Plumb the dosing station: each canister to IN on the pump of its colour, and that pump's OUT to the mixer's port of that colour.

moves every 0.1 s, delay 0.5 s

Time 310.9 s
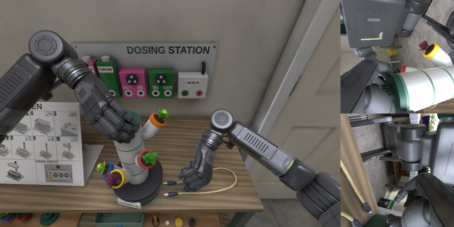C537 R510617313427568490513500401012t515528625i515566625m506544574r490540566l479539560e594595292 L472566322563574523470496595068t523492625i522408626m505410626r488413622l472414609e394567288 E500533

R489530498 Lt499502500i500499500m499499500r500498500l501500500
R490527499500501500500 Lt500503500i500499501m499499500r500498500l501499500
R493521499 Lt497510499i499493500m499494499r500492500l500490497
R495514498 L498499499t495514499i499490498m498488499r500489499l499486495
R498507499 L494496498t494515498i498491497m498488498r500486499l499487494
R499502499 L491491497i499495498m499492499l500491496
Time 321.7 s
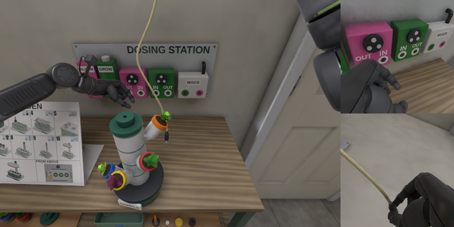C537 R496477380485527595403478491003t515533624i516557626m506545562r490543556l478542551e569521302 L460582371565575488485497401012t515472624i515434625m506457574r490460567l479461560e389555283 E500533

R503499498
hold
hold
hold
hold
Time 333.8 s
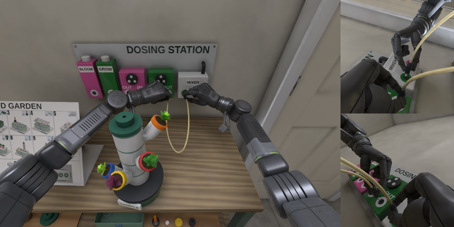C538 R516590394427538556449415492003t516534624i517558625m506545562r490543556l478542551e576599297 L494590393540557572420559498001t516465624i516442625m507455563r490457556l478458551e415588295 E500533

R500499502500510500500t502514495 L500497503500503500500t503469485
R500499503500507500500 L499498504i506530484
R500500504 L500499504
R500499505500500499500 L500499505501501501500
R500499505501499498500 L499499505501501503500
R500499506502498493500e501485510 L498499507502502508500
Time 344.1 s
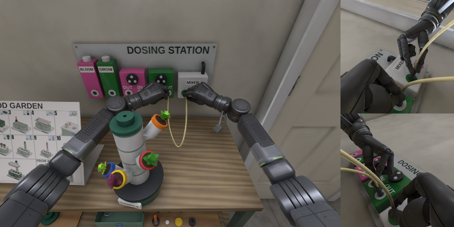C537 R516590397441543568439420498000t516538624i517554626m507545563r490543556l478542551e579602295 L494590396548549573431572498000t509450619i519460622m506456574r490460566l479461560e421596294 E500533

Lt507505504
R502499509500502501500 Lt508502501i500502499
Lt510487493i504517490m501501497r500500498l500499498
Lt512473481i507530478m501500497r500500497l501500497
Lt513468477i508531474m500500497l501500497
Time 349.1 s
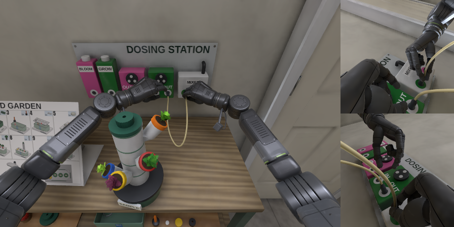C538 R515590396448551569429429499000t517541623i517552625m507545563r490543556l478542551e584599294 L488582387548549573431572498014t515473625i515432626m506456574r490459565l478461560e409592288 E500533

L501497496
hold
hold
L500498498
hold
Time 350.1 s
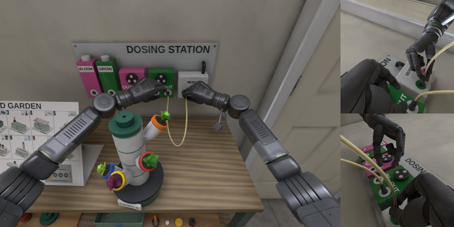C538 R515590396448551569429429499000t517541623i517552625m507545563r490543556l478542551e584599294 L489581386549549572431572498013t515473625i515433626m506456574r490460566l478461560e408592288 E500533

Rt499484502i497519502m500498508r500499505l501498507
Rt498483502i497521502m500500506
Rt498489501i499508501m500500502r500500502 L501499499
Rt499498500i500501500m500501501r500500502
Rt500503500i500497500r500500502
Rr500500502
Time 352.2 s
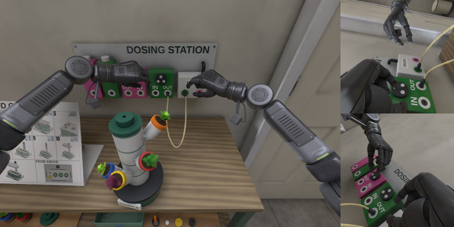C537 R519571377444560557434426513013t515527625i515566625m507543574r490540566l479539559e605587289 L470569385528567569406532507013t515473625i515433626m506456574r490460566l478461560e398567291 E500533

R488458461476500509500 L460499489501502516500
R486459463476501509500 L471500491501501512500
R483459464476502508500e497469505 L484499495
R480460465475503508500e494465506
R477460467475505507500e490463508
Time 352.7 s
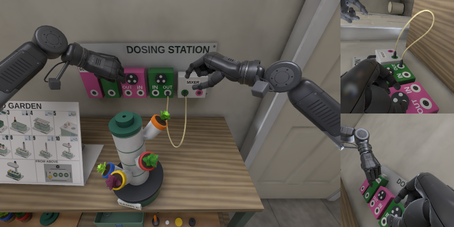C538 R516551357435570530444429542013t515527625i515566625m507543574r490540566l479539559e613570288 L446565382504573568401492515013t515473625i515433626m506456574r490460566l478461560e394554289 E500533

R474462470476507506500
R469463473477510505500
R465465476477512504500
R463466479477513503500
R462467481478514502500
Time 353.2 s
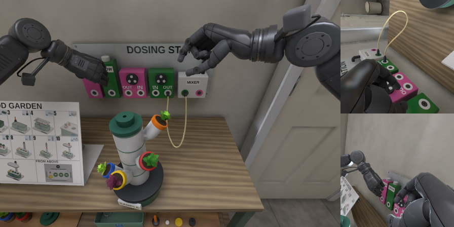C537 R508531338426567503454446570013t515527625i515566625m507543574r490540566l479539559e614556289 L433565379493572569405475516013t515473625i515433626m506456574r490460566l478461560e391551285 E500533

R463468482479514502500
R466471483481513501500
R472475485483511501500
R479481489488508501500
R489489493493504501500
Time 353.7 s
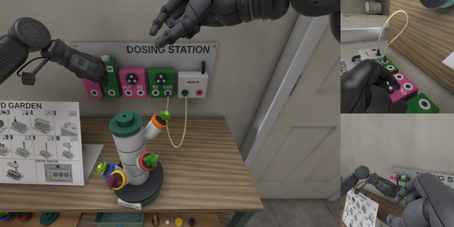C538 R493513324421560490470476592013t515527625i515566625m507543574r490540566l479539559e603536294 L433565379493572569405475516013t515473625i515433626m506456574r490460566l478461560e391551285 E500533

hold
hold
hold
hold
hold
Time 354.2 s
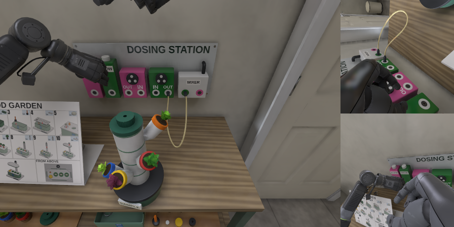C537 R477500317418556489490506599013t515527625i515566625m507543574r490540566l479539559e585517295 L433565379493572569405475516013t515473625i515433626m506456574r490460566l478461560e391551285 E500533

hold
B499503499
B498508497
B497514495
B496520494
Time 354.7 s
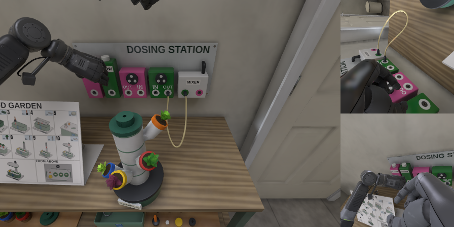C538 R476499316418556488491508599013t515527625i515566625m507543574r490540566l479539559e584516295 L433565379493572569405475516013t515473625i515433626m506456574r490460566l478461560e391551285 E500533

B495525492
B494531490
B493535488
R499499499 B493540487
B492545486
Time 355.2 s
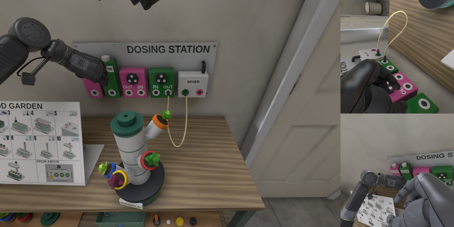C538 R476499316418555488491508599013t515527625i515566625m507543574r490540566l479539559e582516294 L433565379493572569405475516013t515473625i515433626m506456574r490460566l478461560e389551285 E500533

B491549484
B489553482
B489557481
B489559481
B489562480
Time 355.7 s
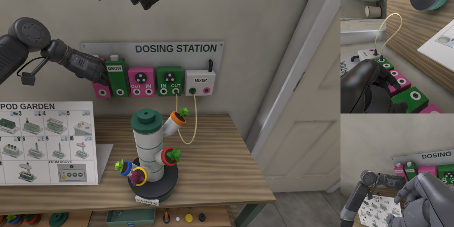C537 R476499316418555488491508599013t515527625i515566625m507543574r490540566l479539559e581516294 L433565379493572569405475516013t515473625i515433626m506456574r490460566l478461560e388551285 E500533

B488564479
B488567478
B487568477
B487569477
B487570477
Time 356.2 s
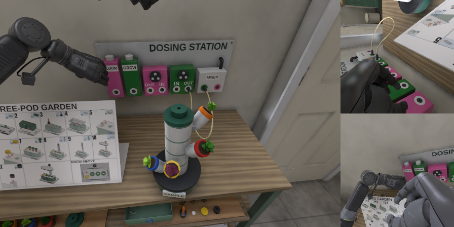C537 R476499316418556488491508599013t515527625i515566625m507543574r490540566l479539559e583516295 L433565379493572569405475516013t515473625i515433626m506456574r490460566l478461560e391551286 E500533

B487570477
B487570477
B487569477
B488568478
B488566478
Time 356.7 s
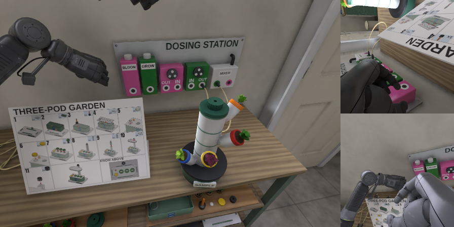C537 R476499316418556488491508599013t515527625i515566625m507543574r490540566l479539559e581516294 L433565379493572569405475516013t515473625i515433626m506456574r490460566l478461560e388551286 E500533

B488564479
B488561480
B489558481
B490555482
B490551483
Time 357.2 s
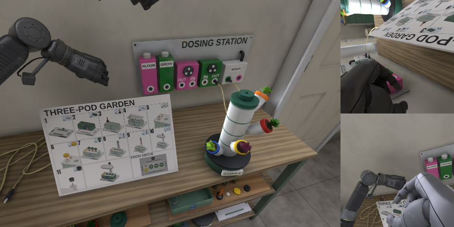C537 R476499316418556488491508599013t515527625i515566625m507543574r490540566l479539559e584516295 L433565379493572569405475516013t515473625i515433626m506456574r490460566l478461560e391551286 E500533

B491547485
B492542486
B493537488
L502499499500500501500 B494533489
B495528491
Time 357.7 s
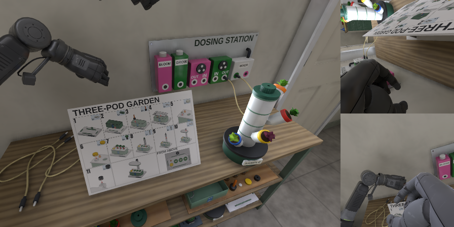C537 R476499316418556488491508599013t515527625i515566625m507543574r490540566l479539559e584516295 L433565379493572569405475516013t515473625i515433626m506456574r490460566l478461560e392551286 E500533

B495522492
B496517495
B498511496
B499506498
hold
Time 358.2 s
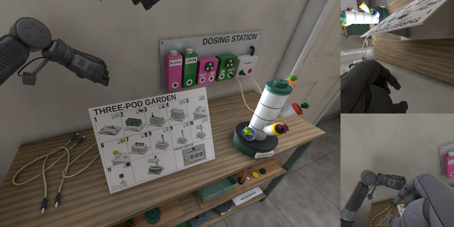C537 R476499316418556488491508599013t515527625i515566625m507543574r490540566l479539559e583516295 L434565379493572569405475516013t515473625i515433626m506456574r490460566l478461560e391551286 E500533

hold
hold
hold
hold
hold
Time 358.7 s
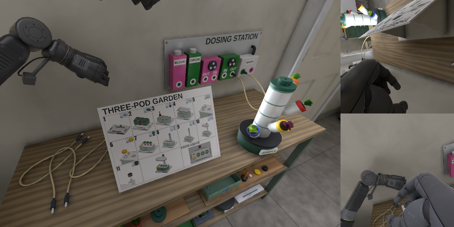C537 R476499316418556488491508599013t515527625i515566625m507543574r490540566l479539559e585516295 L434565379493572569405475516013t515473625i515433626m506456574r490460566l478461560e392551286 E500533

hold
hold
L501512498501502498500
L501527498501504496500
L500543497501505494500
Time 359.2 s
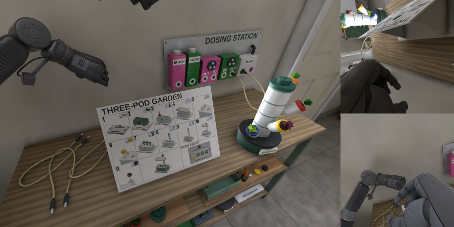C538 R476499316418556488491508599013t515527625i515566625m507543574r490540566l479539559e584516295 L433565379493572569405474516013t515473625i515433626m506456574r490460566l478461560e391551285 E500533

L501550497502506493500
L501556496502507492500e491531489
L501558496502508492500
L501559497502508491500
L501560497502508491500
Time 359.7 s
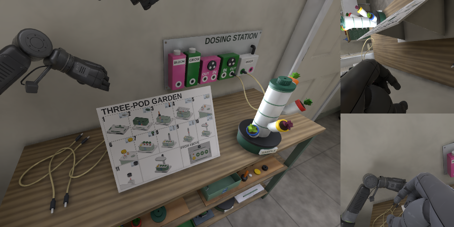C537 R476499316418556488491508599013t515527625i515566625m507543574r490540566l479539559e583516295 L433572378497571570404478519013t515473625i515433626m506456574r490460566l478461560e390555284 E500533

L502557497502508492500
L502555497502508493500
L501546497502506493500e510524501
L501536498501505495500
L501520498501503497500
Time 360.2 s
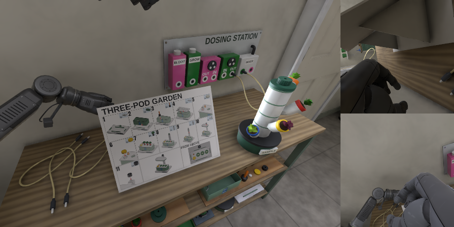C537 R476499316418556488491508599013t515527625i515566625m507543574r490540566l479539559e584516295 L434601377516568572405490531013t515473625i515433626m506456574r490460566l478461560e387571279 E500533

L502507499
hold
hold
hold
hold
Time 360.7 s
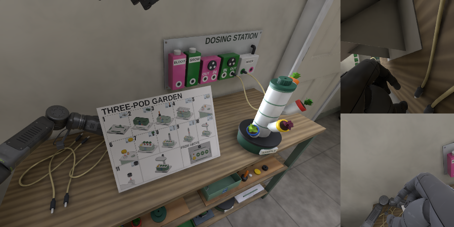C538 R476499316418556488491508599013t515527625i515566625m507543574r490540566l479539559e584516295 L435624376531563571409500541013t515473625i515433626m506456574r490460566l478461560e391584279 E500533

hold
L501498500
hold
hold
L501499499
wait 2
L502505501t500497499i500504499
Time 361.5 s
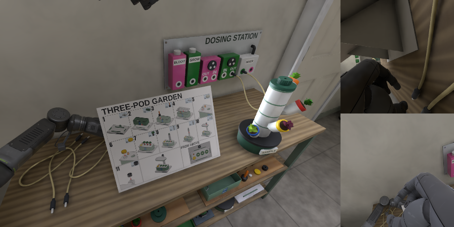C538 R476499316418556488491508599013t515527625i515566625m507543574r490540566l479539559e584516295 L435625376532563571409500541013t515473625i515433626m506456574r490460566l478461560e392586279 E500533

L503511502499499501500t501491498i501510498m500500499r500500499l501500498
L503517503t500496499i500504499m499500500r500501500l501500500
L503517503t501491498i501508498m500500498r500500498l500500498
L502516503t499504501i499496501m500500501r500500501l500500501
L503511502
L502506501t499506502i499494502
hold
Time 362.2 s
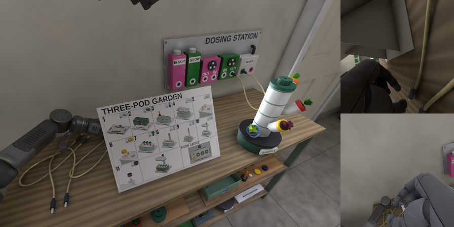C538 R476499316418556488491508599013t515527625i515566625m507543574r490540566l479539559e584516295 L435629378531564571409500540004t515467623i516440624m506456573r490460565l479461559e394587280 E500533

Li500499500
hold
Li500499500
Lt501493500i501505500
R501499499
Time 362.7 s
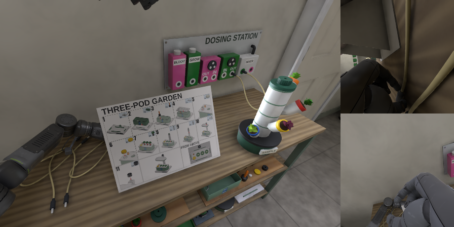C538 R476499316418556488491508599013t515527625i515566625m507543574r490540566l479539559e584516295 L436635379531564571409500540010t514471625i515436626m506456574r490460566l479461560e397589282 E500533

Lt501493500i501506500
Li500506500
Lt501489496i502511496m500500499r500500499l500500499
Lt502479491i503521491m500500497r500500497l500500497
Lt502478491i504521491l501500497
Lt502482493i503517493m500500497r500500497
Lt501488496i502512496m500500497r500500497l501499497
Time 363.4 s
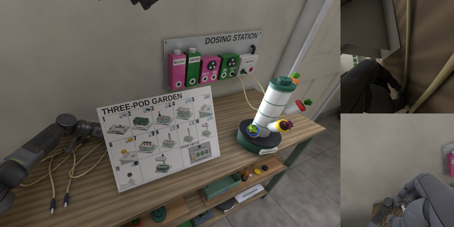C537 R476499316418556488491508599013t515527625i515566625m507543574r490540566l479539559e583516295 L436635379531564571409500540003t515466625i516439626m506456574r490460566l479461560e397589282 E500533

Lt501486495i502514495m500500497
Lt501487496i502513496m500500497r500500497
Lt502487496m500500497r500500497l500500498
R501504499 L501493499m500500497l500500498
R499514499501499499500 L501485499m500500497r500499497l500500498
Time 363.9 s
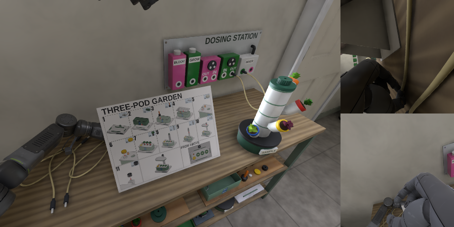C538 R476499316418556488491508599013t515527625i515566625m507543574r490540566l479539559e583516295 L436635379531564571409500540001t515464624i516441625m506456571r490460563l479461557e397589282 E500533

R496526500501498498500 L497472497501499500500
R494535500501498498500 L490462491500498500500i502513495m500500497l500499498e479484489
R492543500502497498500 L482454485500496500500e471479481
R491550500502497497500 L476451480500495500500m500499498r499499499e468478476
R491554501502497496500 L473450477500494500500e469479473
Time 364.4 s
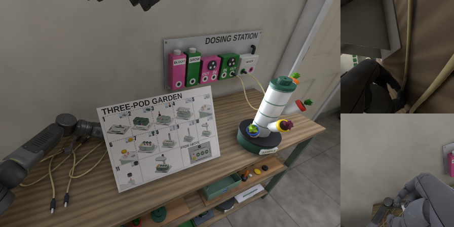C538 R476501316418556488491508599013t515527625i515566625m507543574r490540566l479539559e584516295 L436634379531564570408500540002t515464624i516440626m507456567r490460559l479460553e397589282 E500533

R491556502502497496500 L472449476500494500500e471478472
R490555501502496497500 L473448477500494500500t501486495i502514495r500498499l500499500e475477473
R490556501502496497500 L474448477500494500500t501487496i502513496e478477474
R490556501502497496500 L477446476500493500500e481477474
R491555501502497496500 L482445476499492500500e484477475
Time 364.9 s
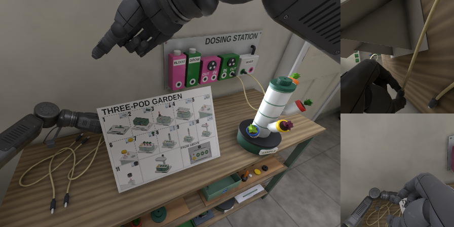C537 R472521317421560486487505599013t515527625i515566625m507543574r490540566l479539559e585524299 L428614373527564572406499535002t515465624i516441625m507455563r490459556l478459551e386582275 E500533

R491554501502497497500 L490443476499491500500i502513495
R491553502502497497500 L499442477499489500500
R492545501502497497500e492522506 L512442479499487500500
R494536500e493515504 L523443481498485500500
R496527500502498498500e494512503 L530445481498484500500
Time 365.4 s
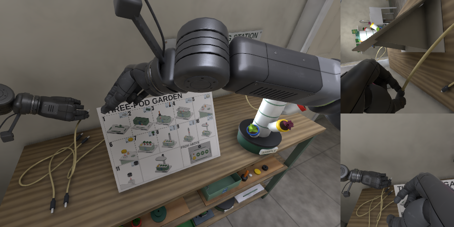C538 R466550318426565484481503598013t515527625i515566625m507543574r490540566l479539559e584537304 L415589361518564575403499524002t515464624i516440626m507455563r490457556l478458551e374570260 E500533

R497524500 L533447481498484500500
R497521501501499499500 L528448478500484499500
R497521500501499499500 L519449472503484499500t503484494i503515494
R497516500 L504451466506486499500t503481493i503518493
R498508499 L490454461509489500500t504478492i504520492
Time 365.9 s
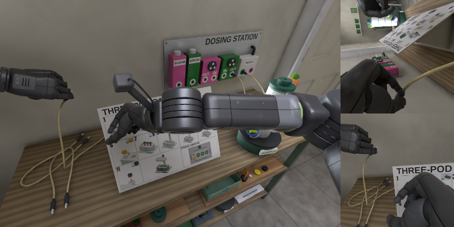C537 R462573319430569482477501597013t515527625i515566625m507543574r490540566l479539559e581549307 L418562351502565576400499502002t514465624i516441625m507455563r490457556l478458551e370560253 E500533

L483454464510491500500t504476490i504523490
Re500499500 L485450471508492500500t504474489i504525489e498486490
L491444480506492500500t505473488i503527487
L496440486504492500500t504480493i503520492
L498439489502492500500t504484494i503516494
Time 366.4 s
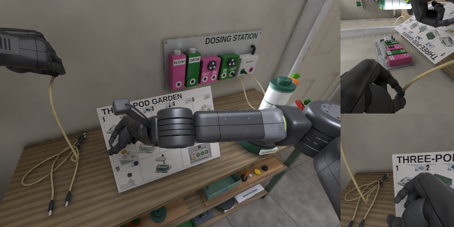C537 R460583319431570482474500597013t515527625i515566625m507543574r490540566l479539559e578556308 L425535337481560577403501475002t514464624i516441625m507455563r490457556l478458551e370552252 E500533

L499438490501491500500t503487495i501514495
L499443491501492500500i499514495
L500452493502494500500t504483494i501517493e518467512
L500462494501495500500t504480493i504519493
L500470495501496500500t503478492i504522491
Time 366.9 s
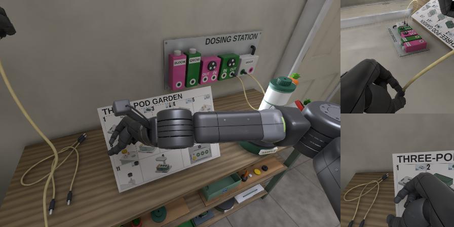C537 R460583319431570482475500597013t515527625i515566625m507543574r490540566l479539559e579556309 L420507327470552580407504463001t515464624i519441625m507455563r490457556l478458551e373541256 E500533

L501473496501496500500t503475490i504524489
L501474496501496500500t504473489i503527487
L502479496
L501488497
Lt504474488
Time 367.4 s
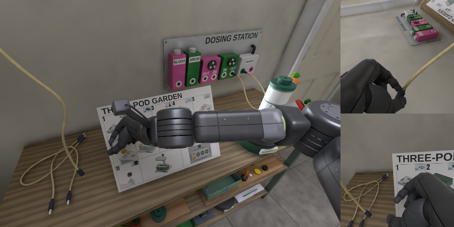C538 R460583319431570482475500597013t515527625i515566625m507543574r490540566l479539559e579555308 L419486324463552577411505454001t516464624i518440625m507455563r490457556l478458551e380528263 E500533

Lt504477490i505524489
R501499499 Lt503485494i503516494m500500499
Lt502489496i502513495
Li502513496
R502499499 L503499498i502512496
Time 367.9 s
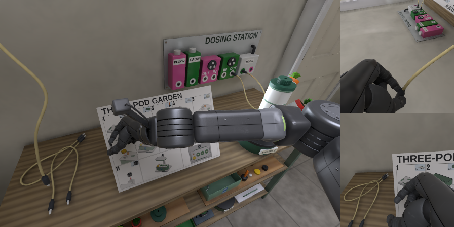C538 R460583319431570482475500597013t515527625i515566625m507543574r490540566l479539559e578555308 L418477323460551576413506450001t516463624i516441625m507455563r490457556l478458551e385520265 E500533

R503499499 Lt501487496m500500501
hold
hold
hold
hold
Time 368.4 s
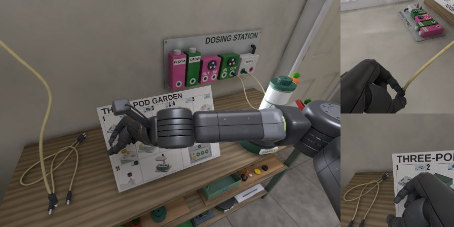C538 R460583319431570482475500597013t515527625i515566625m507543574r490540566l479539559e579555308 L418478323460551576413506450002t516465624i516441625m507455562r490457556l478458551e385520265 E500533

hold
hold
hold
hold
hold
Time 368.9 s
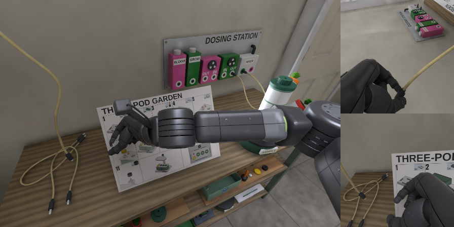C538 R461583319431570482475500597013t515527625i515566625m507543574r490540566l479539559e579555308 L419478322460551576413506450002t515464624i516440625m507455563r490457556l478458551e385520265 E500533

hold
hold
hold
hold
hold
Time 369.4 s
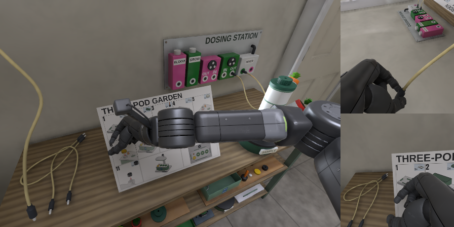C538 R461583319431570482475500597013t515527625i515566625m507543574r490540566l479539559e579555308 L419478322460551576413506450002t515464624i516440625m507455563r490457556l478458551e385520265 E500533

hold
hold
hold
hold
hold
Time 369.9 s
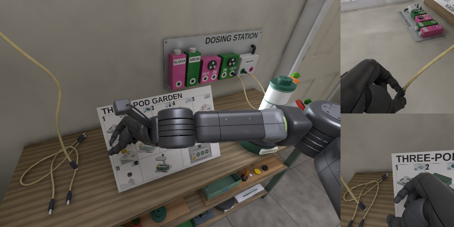C538 R461583319431570482475500597013t515527625i515566625m507543574r490540566l479539559e579555308 L419478322460551576413506450002t515464624i516440625m507455563r490457556l478458551e385520265 E500533

hold
hold
hold
hold
hold
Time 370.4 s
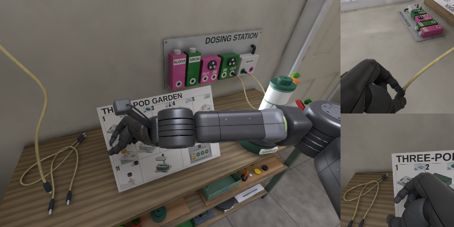C538 R461583319431570482475500597013t515527625i515566625m507543574r490540566l479539559e579555308 L419478322460551576413506450002t515464624i516440625m507455563r490457556l478458551e385520265 E500533

hold
hold
hold
hold
hold
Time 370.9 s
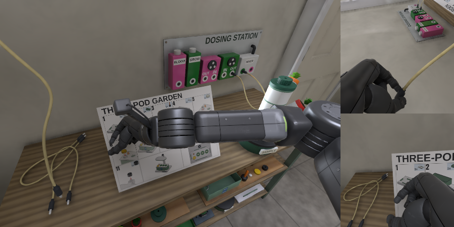C538 R461583319431570482475500597013t515527625i515566625m507543574r490540566l479539559e579555308 L419478322460551576413506450002t515464624i516440625m507455563r490457556l478458551e385520265 E500533

hold
hold
Lt501488496i502513495
hold
hold
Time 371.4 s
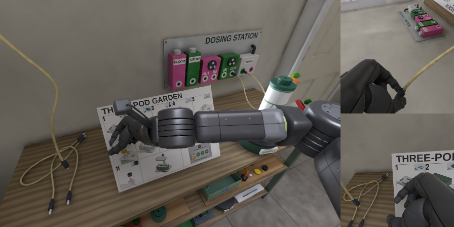C538 R461583319431570482475500597013t515527625i515566625m507543574r490540566l479539559e579555308 L419478322460551576413506450002t515464624i516440625m507455563r490457556l478458551e385520265 E500533

hold
hold
hold
hold
hold
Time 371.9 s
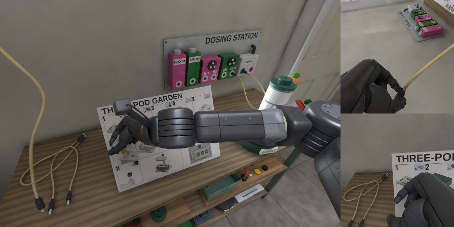C538 R461583319431570482475500597013t515527625i515566625m507543574r490540566l479539559e579555308 L419478322460551576413506450002t515465624i516441625m507455563r490457556l478458551e385520265 E500533

hold
hold
hold
hold
hold
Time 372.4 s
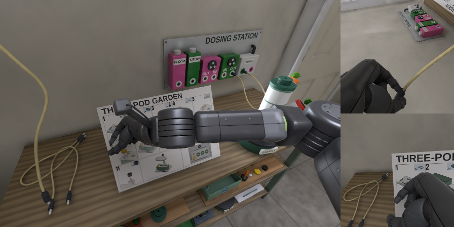C538 R461583319431570482475500597013t515527625i515566625m507543574r490540566l479539559e579555308 L419478322460551576413506450002t515465624i516441625m507455563r490457556l478458551e385520265 E500533

hold
hold
hold
hold
hold
